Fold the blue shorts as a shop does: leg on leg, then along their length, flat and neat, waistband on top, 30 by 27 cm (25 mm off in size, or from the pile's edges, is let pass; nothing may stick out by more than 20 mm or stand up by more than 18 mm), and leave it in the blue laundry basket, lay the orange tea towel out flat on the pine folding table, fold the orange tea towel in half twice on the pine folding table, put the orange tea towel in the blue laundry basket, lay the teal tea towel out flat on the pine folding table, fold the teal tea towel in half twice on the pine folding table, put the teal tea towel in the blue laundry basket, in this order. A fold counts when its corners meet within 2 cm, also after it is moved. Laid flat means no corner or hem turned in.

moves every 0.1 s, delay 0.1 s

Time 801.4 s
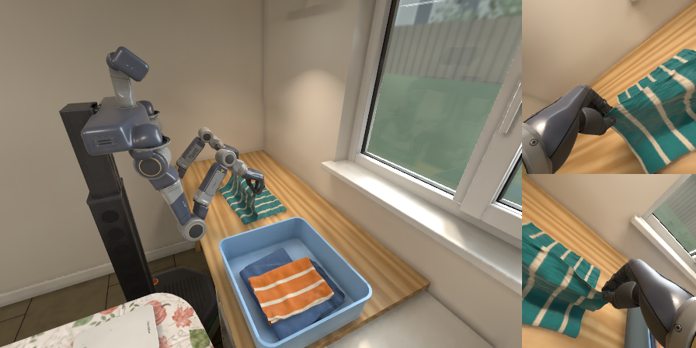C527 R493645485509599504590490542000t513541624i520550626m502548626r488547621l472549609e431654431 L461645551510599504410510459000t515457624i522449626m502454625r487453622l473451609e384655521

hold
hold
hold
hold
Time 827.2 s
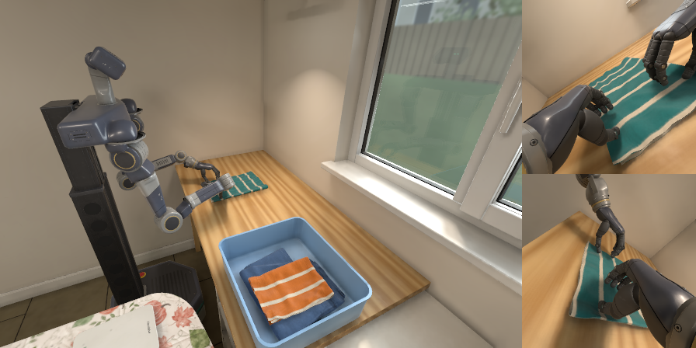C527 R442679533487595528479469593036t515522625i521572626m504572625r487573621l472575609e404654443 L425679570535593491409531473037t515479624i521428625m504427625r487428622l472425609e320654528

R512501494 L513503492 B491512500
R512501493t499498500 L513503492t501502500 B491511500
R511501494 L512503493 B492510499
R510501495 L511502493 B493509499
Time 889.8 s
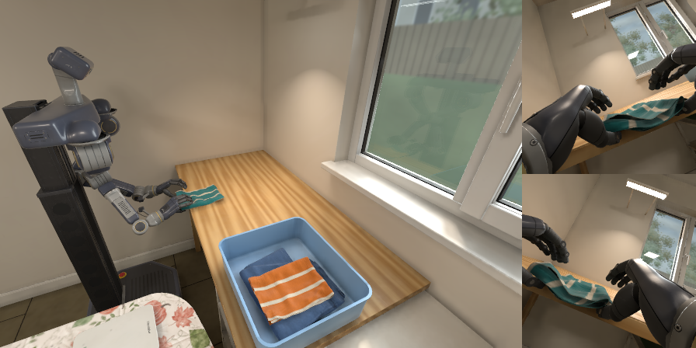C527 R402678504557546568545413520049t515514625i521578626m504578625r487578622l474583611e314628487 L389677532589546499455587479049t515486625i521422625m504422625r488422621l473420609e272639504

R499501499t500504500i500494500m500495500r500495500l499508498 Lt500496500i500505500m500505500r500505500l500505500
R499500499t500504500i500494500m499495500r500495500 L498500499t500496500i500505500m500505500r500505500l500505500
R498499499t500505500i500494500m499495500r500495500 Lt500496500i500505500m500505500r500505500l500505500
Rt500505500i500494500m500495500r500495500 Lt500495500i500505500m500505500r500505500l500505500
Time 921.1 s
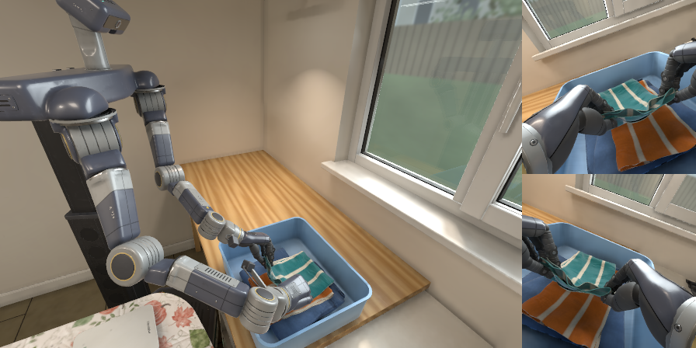C527 R520662364501590543585477547000t515536625i520551626m504551626r488547622l472588610e425608348 L504662393537590477415523453001t515464626i523449626m503447627r488453622l472451609e410609450

R493505498 L493504497
hold
hold
hold
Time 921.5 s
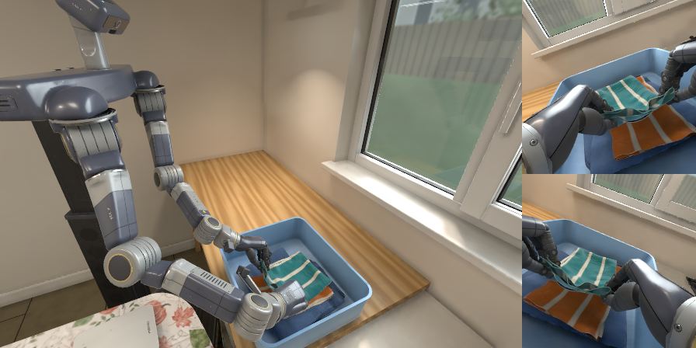C527 R518664363501590543585477547000t515536625i520551626m504551626r488547622l472588610e424609349 L502664391537590477415523453001t515464626i523449626m503447627r488453622l472451609e410609450

hold
R496501499 L497501500500501500500
R494503497500501500500 L496504498
R493505497 L495506497500501500500
R494505497500501500500 L495505497499501500500
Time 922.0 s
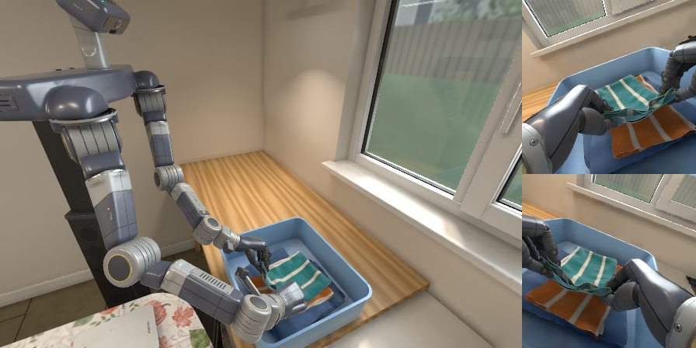C527 R516665362501590543586477546000t515536625i520551626m504551626r488547622l472588610e423610349 L501665391536590477414523454001t515464626i523449626m503447627r488453622l472451609e410609450

R494505497 L494505497
R494505497 L494505498500501500500
L496502499
R498500500
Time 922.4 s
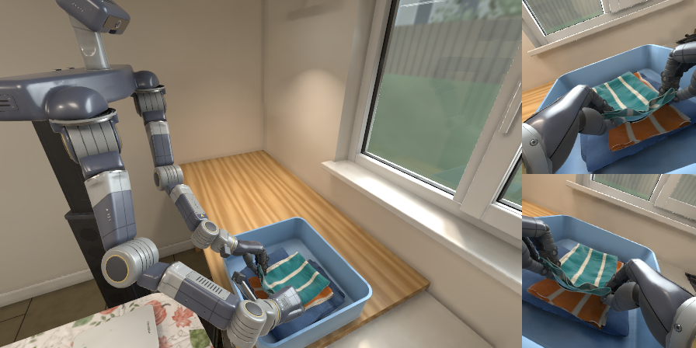C527 R514668360501590543586477545000t515536625i520551626m504551626r488547622l472588610e422610349 L499668389536590476414523455001t515464626i523449626m503447627r488453622l472451609e410609450

hold
hold
R499498501
hold
Rt503527488i500487494m501495497r499504501 Lt503469487i497514494m502507496r499496501l499497501
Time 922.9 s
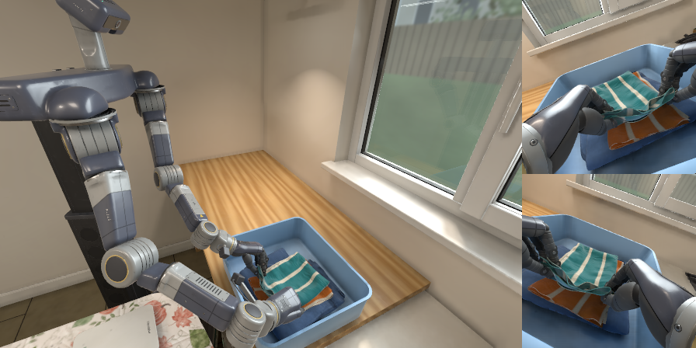C527 R514668360501590543586477545000t515536625i520551626m504551626r488547622l472588610e422610349 L499668389536590476414523455001t515464626i523449626m503447627r488453622l472451609e410609450

Rt501503498i501508502m500511501r498520503l500503499 Lt501494497i499490502m501489500r498481503l496484503
Rt500475501i501532502m500531502r498538502l500505498 Lt500524500i499469501m501470501r498463502l497465501
Rt500465500i500538499m500534500r498541499l501505498 Lt501533500i499465500m500467500r500461499l502460497
Rt500465500i500530498r500523498l501503499 Lt500536499i499472498m500476498r501474497l503475496
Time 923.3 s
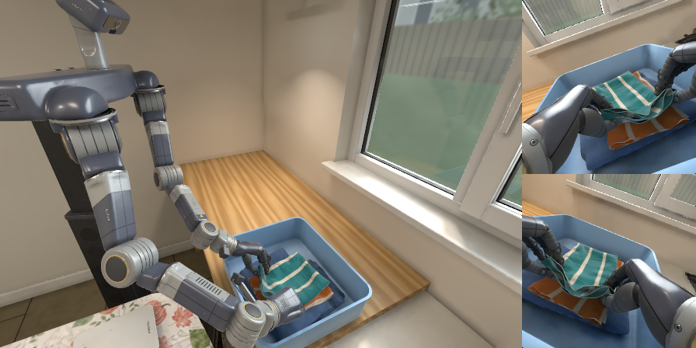C527 R514668360501590543586477545043t515519626i521576628m504577628r486580625l472591609e422610349 L499668389536590476414523455042t515479626i521423628m504422628r485420624l469419611e410609450

Rt500482498i500516497m500513498r501507498 Lt500520498i499484497m500487497r502488497l502488496
Rm500508499r502504498l500503499 Lm500493499r501495499l501496498
hold
Rr501504499
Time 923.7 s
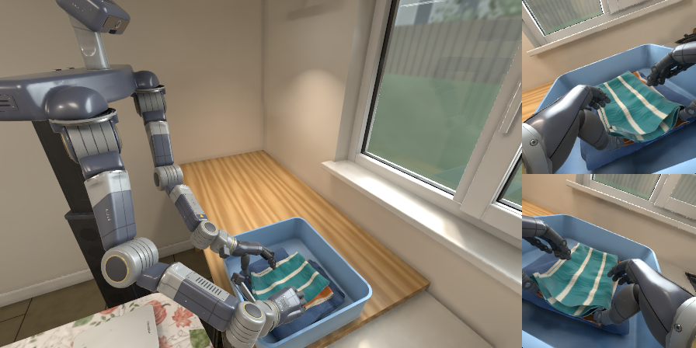C527 R514668360501590543586477545076t515501624i521592625m504592625r487591622l472594607e422610349 L499668389536590476414523455076t515499624i521408625m504408626r487407622l473410609e410609450

hold
hold
Lt500499500
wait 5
R499498500 L499498501
hold
R498498501 L498498501
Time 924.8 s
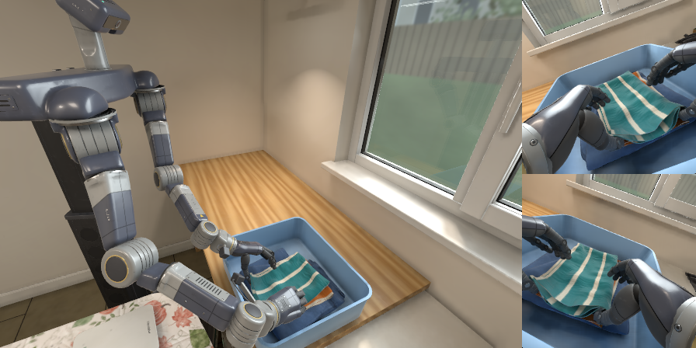C527 R514667360501590543586477545077t515501624i521592625m504593625r487592621l472594607e422610349 L499667389536590476414523455076t515499624i520408625m504408626r487407622l473410609e410609450

R498498501
R499498501
R499498501
R499498501 L499498501
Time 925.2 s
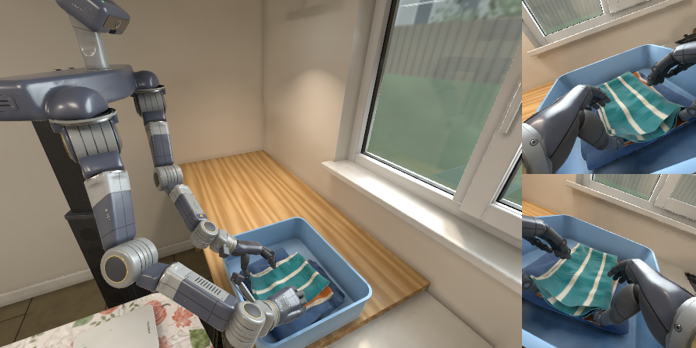C527 R514667360501590543586477545077t515501624i521592625m504593625r487592621l472594607e422610349 L499667389536590476414523455076t515499624i520408625m504408626r487407622l473410609e410609450

hold
R499498501 L499498501
hold
R498498501
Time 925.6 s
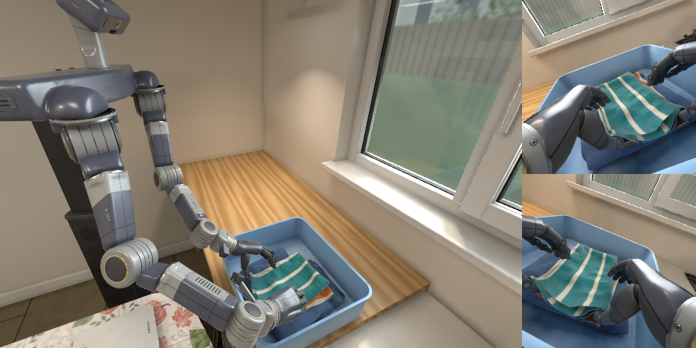C527 R514667360501590543586477545077t515501624i521592625m504593625r487592621l472594607e422610349 L499667389536590476414523455076t515499624i520408625m504408626r487407622l473410609e410609450

L499498501
R499498501
hold
R499498501 L498499501
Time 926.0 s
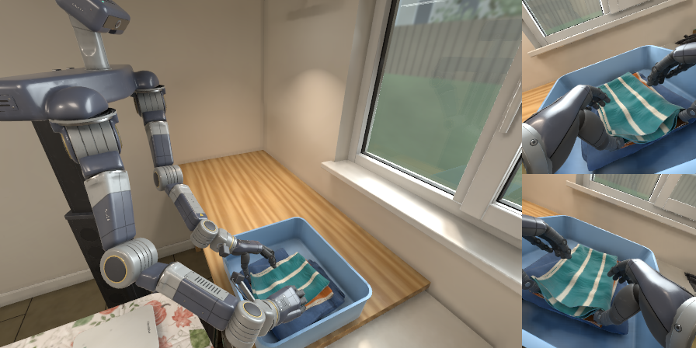C527 R514666360501590543586477545077t515501624i521592625m504593625r487592621l472594607e422610349 L499667389536590476414523455076t515499624i520408625m504408626r487407622l473410609e410609450

L498498501
R499498501
hold
R499498501 L499498501
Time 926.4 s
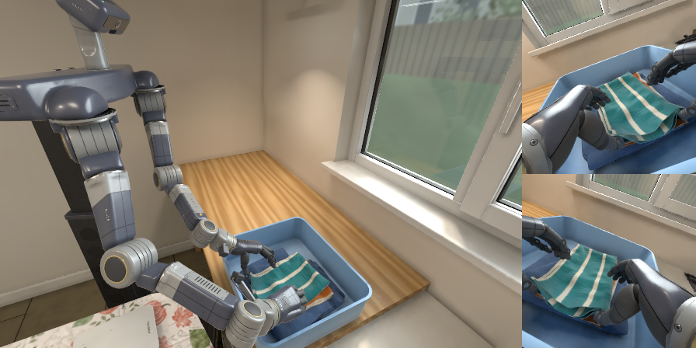C527 R514666360501590543586477545077t515501624i521592625m504593625r487592621l472594607e422610349 L499666389536590476414523455076t515499624i520408625m504408626r487407622l473410609e409610450

hold
hold
hold
R495498498499500502500 L496499499499500502500
R492498496498500504500 L493499498498500504500
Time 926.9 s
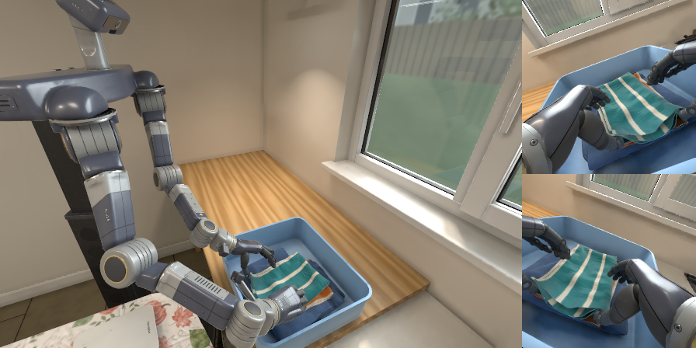C527 R514666360501590543586478545077t515501624i521592625m504593625r487592621l472594607e421610349 L499666389535590476413522455076t515499624i520408625m504408626r487407622l473410609e409610450

R492499497497500505500 L492499498497500505500
R494498498497500505500 L493499499497500505500
R496496499 L495497499
R496494499 L496495500
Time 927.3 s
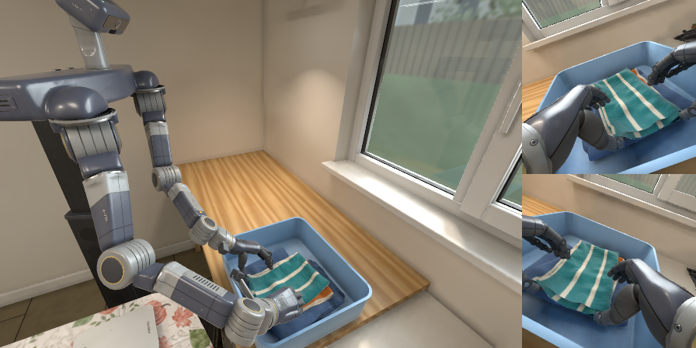C527 R511665358494592539588486546077t515501624i521592625m504593625r487592621l472594607e421610347 L496666388529592473412514454076t515499624i520408625m504408626r487407622l473410609e408610450

R496492500 L497492500
R497490500 L497490500
R498490501 L498490501
R499491501 L499491501
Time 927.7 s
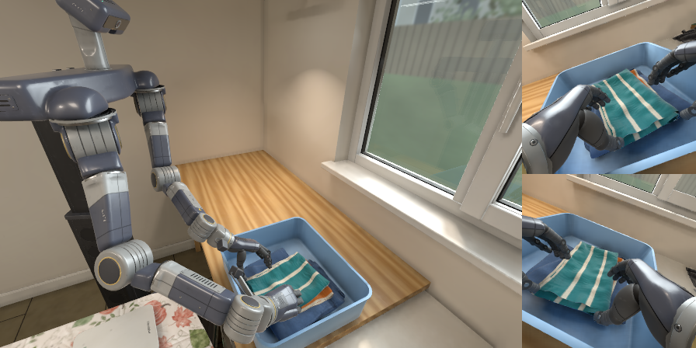C527 R510662358494592539588486546077t515501624i521592625m504593625r487592621l472594607e419610347 L495663387529592473412514454076t515499624i520408625m504408626r487407622l473410609e407611450

R499492501500500499500 L499491501500500499500
R499491500 L499491501
R499491501501500499500 L499492501501500499500
R500491501501500498500 L500491501501500498500
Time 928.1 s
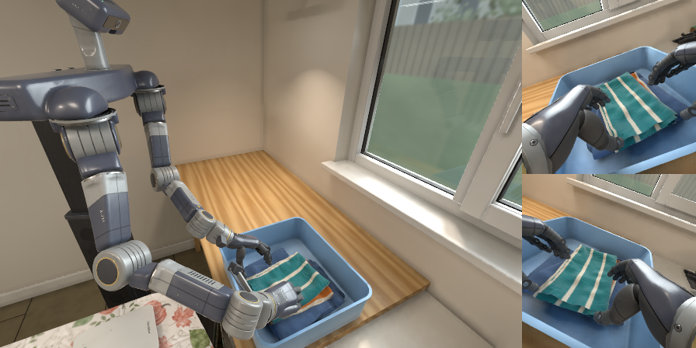C527 R510659358495592539587485546077t515501624i521592625m504593625r487592621l472594607e419610347 L495659387530592473412515454076t515499624i520408625m504408626r487407622l473410609e406611450

R500491501 L500491501
R500491502 L500492501501500499500
L500495501
hold
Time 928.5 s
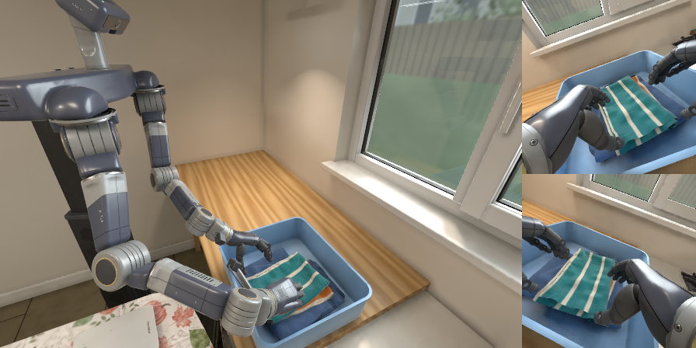C527 R511656358497592540587483546077t515501624i521592625m504593625r487592621l472594607e418610347 L495656388531591474413517455076t515499624i520408625m504408626r487407622l473410609e406611450

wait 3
R499499501
hold
hold
R502496501500501499500e500498496 L500496502501503499500
R504493501500502498500 L500492504502506497500
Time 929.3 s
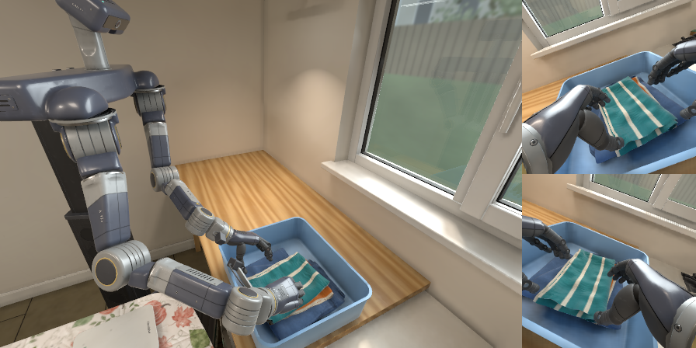C527 R511655358497592540587483546077t515501624i521592625m504593625r487592621l472594607e418610346 L496655388532591475412518456076t515499624i520408625m504408626r487407622l473410609e406611451

R505492501500502498500 L501490504502507496500e494505506
R505491502500502498500 L501490504503508496500
R506490502500502498500 L501489504504509496500
R507491502500502498500 L502489505504510496500
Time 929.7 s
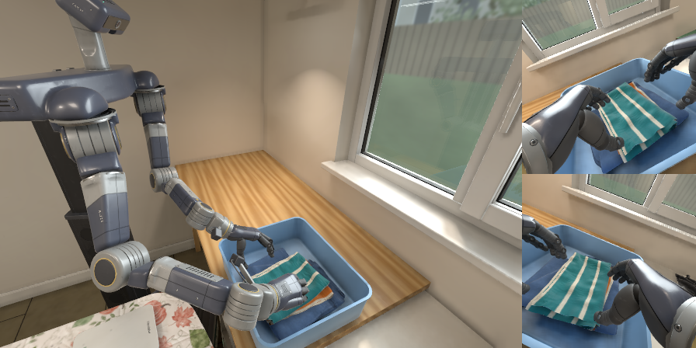C527 R514652358501592540588481543077t515501624i521592625m504593625r487592621l472594607e418610346 L497652389534591475409524467076t515499624i520408625m504408626r487407622l473410609e404613453

R508491502500502498500 L502489505503510496500
R508490502500503498500 L501490505504511495500
R508490502500503497500 L501491505504512494500
R508492502500503497500 L501493505504512494500
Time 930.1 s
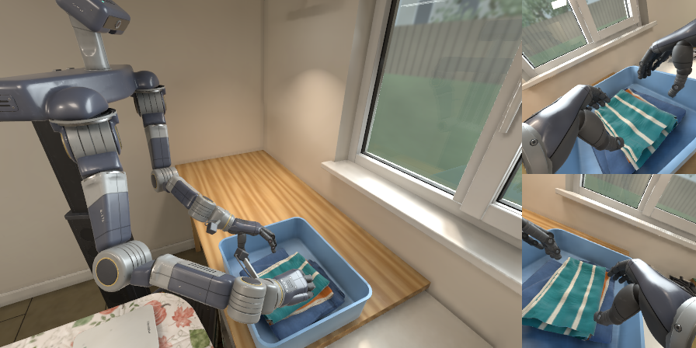C527 R519648359506591540589477539077t515501624i521592625m504593625r487592621l472594607e420609346 L498647391536590474407534486076t515499624i520408625m504408626r487407622l473410609e402617460

R508493502500503498500 L501495505504512494500
R509494502499503498500 L501496505503512492500
R509494502499503497500 L501498506501512491500
R509494502499503497500 L500498506500513491500
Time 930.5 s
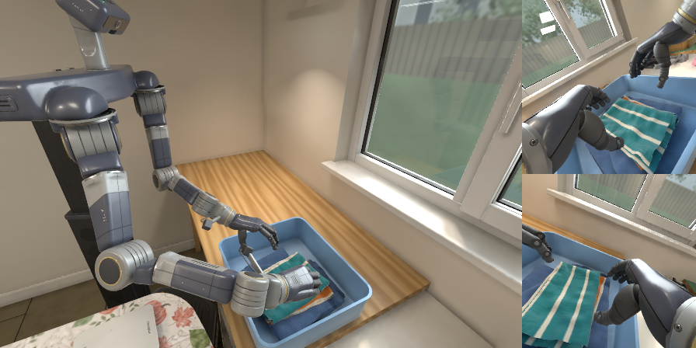C527 R523645359510591539590475535077t515501624i521592625m504593625r487592621l472594607e421609346 L499645392541586471411544505076t515499624i520408625m504408626r487407622l473410609e401620467

R509495502499503497500 L501498507500513490500
R509495503499503497500 L501498506501512489500
R509495503499504498500 L500499506501512490500
R509495503499504498500 L500499506500513490500
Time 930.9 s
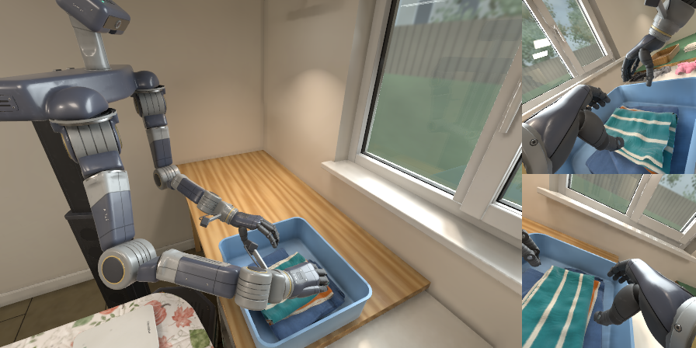C527 R528644360515591537590472532077t515501624i521592625m504593625r487592621l472594607e422609347 L500644394547581464420556520076t515499624i520408625m504408626r487407622l473410609e399621473

R509496502499503497500 L500499506500513490500
R509497503499503497500 L500500505501513490500
R508497503499503498500 L500499505500511491500
R507497502499502498500 L500499505500509492500
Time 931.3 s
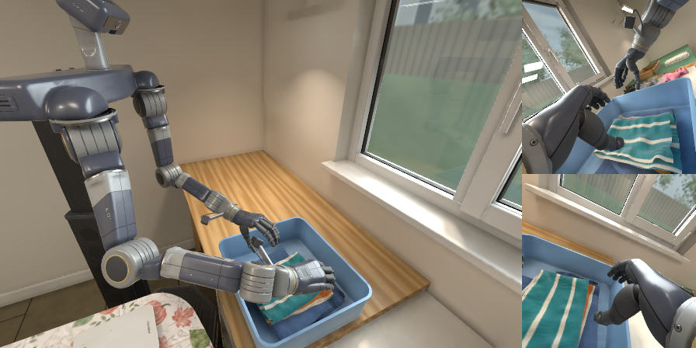C527 R533642360520591535591469527077t515501624i521592625m504593625r487592621l472594607e424609348 L501644396551573454436568536076t515499624i520408625m504408626r487407622l473410609e400623481

R506497502499502498500 L499499503500509493500
R507497503499503498500 L499501504498510493500
R508497504499504498500 L499502505497512492500e516497519
R509498504499504498500 L499503505496512492500e516496515
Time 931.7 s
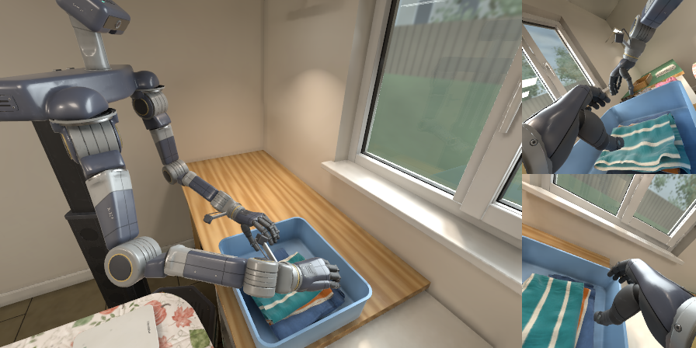C527 R537642361524591533591467524077t515501624i521592625m504593625r487592621l472594607e425609349 L501644397551565444451575544076t515499624i520408625m504408626r487407622l473410609e405622489

R509498504499503498500 L500504506495511493500e514496509
R508498503498503498500 L500504504496511493500e514497504
R507498503498503498500 L499505503496511493500
R507497504499503498500 L499505504496510494500
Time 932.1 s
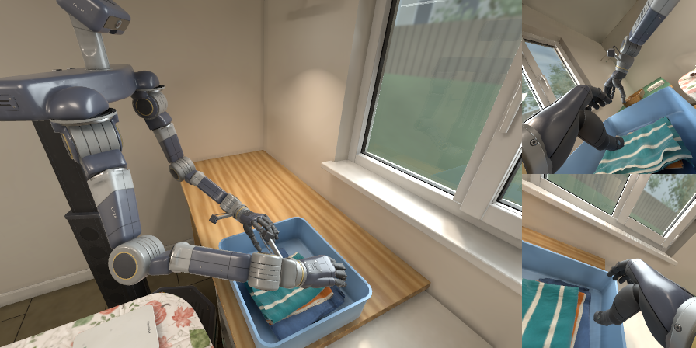C527 R541641362528591529591465520077t515501624i521592625m504593625r487592621l472594607e427609350 L501646398548556432467583545076t515499624i520408625m504408626r487407622l473410609e411621491

R507498504500503498500 L499504504496509495500
R506498504500503498500 L499504503496509495500
R506498503499502499500 L500504502497508495500
R505499503499502499500e505496498 L500504502497507495500
